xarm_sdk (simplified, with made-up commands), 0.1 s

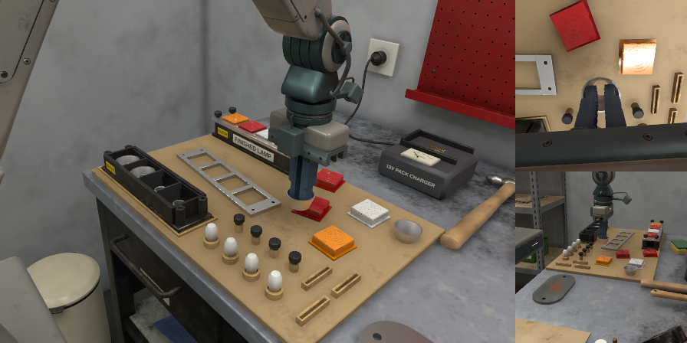R 527 30 90, 1 -1 -100, 3 -100 1, 8. Base. Camera 109 -321 415, 60 65 -48, 75 -66 5
arm.set_servo_cartesian([527.3, 30.1, 90.3, 179.4, -0.3, 1.6])
arm.set_gripper_position(61)
base.move(0.0, 0.0, 0.0)

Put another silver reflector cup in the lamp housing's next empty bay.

arm.set_servo_cartesian([499.7, 80.2, 90.2, 179.5, -0.2, 1.7])
arm.set_gripper_position(77)
